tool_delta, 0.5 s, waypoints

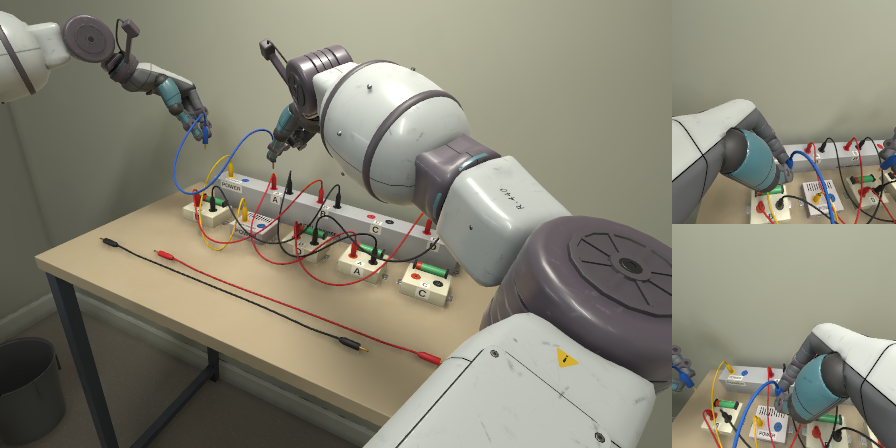R -93 252 754, -55 80 26, 48 4 88, 0, tips 19 45 153, 24 70 155, 9 56 79. L -278 255 838, 57 79 -23, -31 -5 -95, 0, tips 20 -50 153, 24 -75 155, 9 -56 79. Base. Camera 483, 5 48 88, 99 -11 0

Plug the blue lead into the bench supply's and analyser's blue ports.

R510508526490501516500t502510497i502491497m500500500 L513429518519503479500t503487496i502512496m500500500 B500500500
